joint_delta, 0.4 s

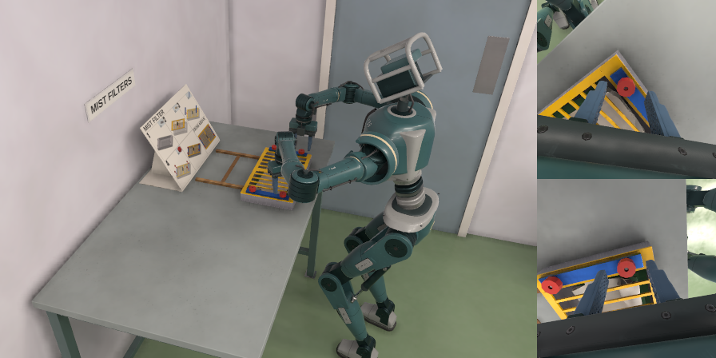R joints 83 18 -79 98 -96 100 155, 425 -21 83, 0 -1 -100, -97 -24 0, 52. L joints 113 74 -111 129 -84 87 -160, 340 293 86, -1 1 -100, 56 83 0, 52. Torso joints 359. Base. Camera -371 1617 1171, 41 -71 -57, -86 -52 2

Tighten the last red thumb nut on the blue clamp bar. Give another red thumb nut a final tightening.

R609570487534609504166518 L576546549451574615739518 T499 B500500500
